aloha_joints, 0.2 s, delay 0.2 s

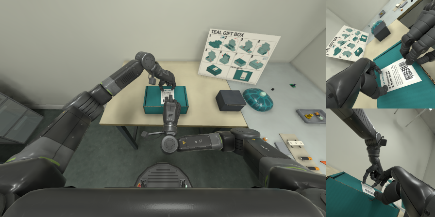R joints 45 22 -93 116 -56 -100 90, 440 -25 110, 86 -4 -50, 50 -9 86, 21, tips 16 28 124, 24 65 126, 7 64 125, -10 40 66, -21 40 59. L joints 68 14 -60 72 76 -68 -36, 556 -24 92, 9 1 -100, -17 99 -1, 25, tips 16 -20 124, 15 -76 125, 7 -44 75, -10 -40 66, -21 -39 60. Torso joints 277. Base. Head 0 52. Camera 91 0 556, 57 0 -82, 0 -100 0
[1.194, 0.252, -1.050, 1.252, 1.331, -1.195, -0.629, 0.26, 0.016, -0.020, 0.124, 0.015, -0.076, 0.125, 0.007, -0.044, 0.075, -0.010, -0.040, 0.066, -0.021, -0.039, 0.060, 0.788, 0.377, -1.624, 2.032, -0.982, -1.745, 1.575, 0.22, 0.016, 0.028, 0.124, 0.024, 0.065, 0.126, 0.007, 0.064, 0.125, -0.010, 0.040, 0.066, -0.021, 0.040, 0.059, 0.277, 0.000, 0.000, 0.000, 0.002, 0.908]

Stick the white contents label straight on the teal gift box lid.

[1.185, 0.250, -1.057, 1.242, 1.324, -1.191, -0.632, 0.26, 0.015, -0.020, 0.125, 0.015, -0.077, 0.125, 0.007, -0.044, 0.075, -0.010, -0.040, 0.067, -0.021, -0.039, 0.060, 0.708, 0.498, -1.513, 2.242, -0.971, -1.670, 1.441, 0.21, 0.015, 0.029, 0.124, 0.024, 0.064, 0.126, 0.007, 0.065, 0.125, -0.010, 0.040, 0.066, -0.021, 0.040, 0.059, 0.277, 0.000, 0.000, 0.000, 0.002, 0.908]
